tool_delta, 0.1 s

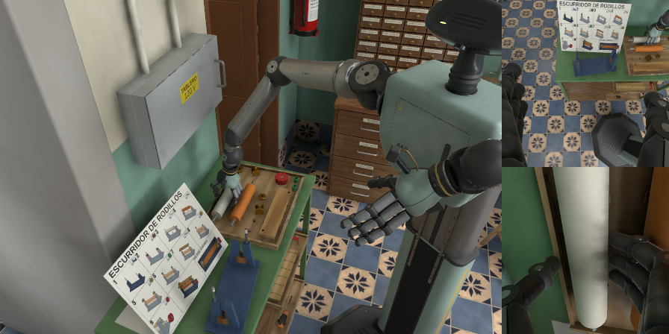R -145 1152 1225, -19 98 7, 92 20 -32, 53, tips 0 -37 145, 23 34 146, 0 34 146, -23 34 146. L 203 574 573, -67 68 31, 43 2 90, 126, tips 0 76 145, 23 -74 147, 0 -74 147, -23 -74 147. Base. Camera 1195, -2 63 77, 100 3 0

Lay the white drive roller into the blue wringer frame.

R500502504500500500501t500500500i500502500m500501500r500501500 L500499501 B500500500
